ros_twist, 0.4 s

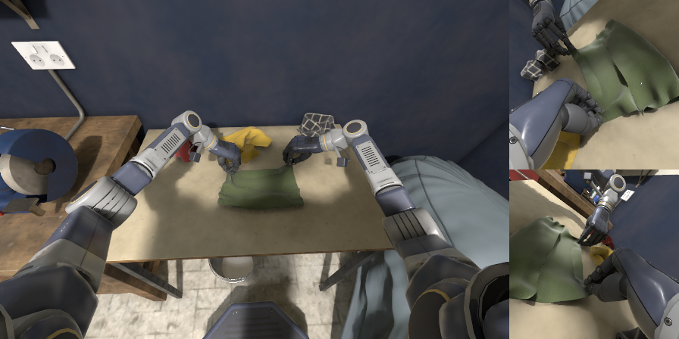R 596 -155 851, 9 36 -93, 23 90 37, 0, tips 13 42 124, 24 45 124, 4 51 127, -12 47 121, -28 49 109. L 600 58 816, 0 0 -100, -1 100 0, 0, tips 15 -37 125, 21 -53 125, 3 -49 126, -13 -47 122, -28 -49 110. Base. Head -3 50. Camera 111 -5 1402, 64 -3 -77, -5 -100 0

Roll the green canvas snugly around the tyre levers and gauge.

right_twist: {linear: {x: -0.001, y: 0.002, z: -0.001}, angular: {x: 0.00, y: 0.00, z: 0.00}}
right_gripper: {position: 0.000}
right_thumb: {thumb_x: 0.000, thumb_y: 0.000, thumb_z: 0.000}
right_index: {index_x: 0.000, index_y: 0.000, index_z: 0.000}
right_middle: {middle_x: 0.000, middle_y: 0.000, middle_z: 0.000}
right_ring: {ring_x: 0.000, ring_y: 0.000, ring_z: 0.000}
right_little: {little_x: 0.000, little_y: 0.000, little_z: 0.000}
left_twist: {linear: {x: 0.001, y: 0.002, z: 0.021}, angular: {x: 0.00, y: 0.00, z: 0.00}}
left_gripper: {position: 0.000}
left_thumb: {thumb_x: 0.003, thumb_y: -0.025, thumb_z: -0.011}
left_index: {index_x: -0.003, index_y: 0.016, index_z: -0.005}
left_middle: {middle_x: 0.003, middle_y: 0.007, middle_z: -0.006}
left_ring: {ring_x: 0.000, ring_y: 0.000, ring_z: 0.000}
left_little: {little_x: 0.000, little_y: 0.000, little_z: 0.000}
cmd_vel: {linear: {x: 0.000, y: 0.000}, angular: {z: 0.000}}
head: {pan: 0.00, tilt: 0.00}
